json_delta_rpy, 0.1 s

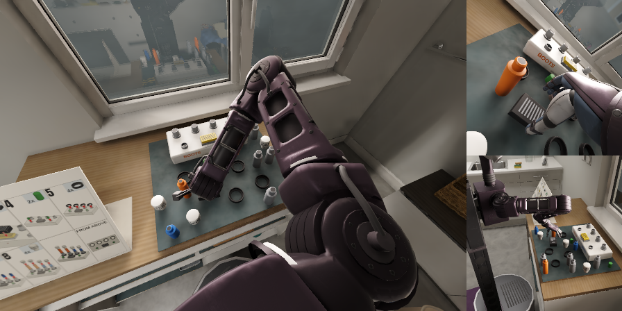R 408 -142 76, 0 2 -100, 91 -41 -1, 72, tips 13 -3 105, 18 81 105, 3 82 106, -11 82 102, -23 79 90. Base. Head -37 51. Camera 133 -56 596, 49 -37 -79, -60 -80 0

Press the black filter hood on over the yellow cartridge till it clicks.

{"arm": {"position": {"x": -1.8, "y": -0.2, "z": -2.4}, "rotation": {"roll": 0.1, "pitch": 0.2, "yaw": -0.2}, "grip": 0.90}}
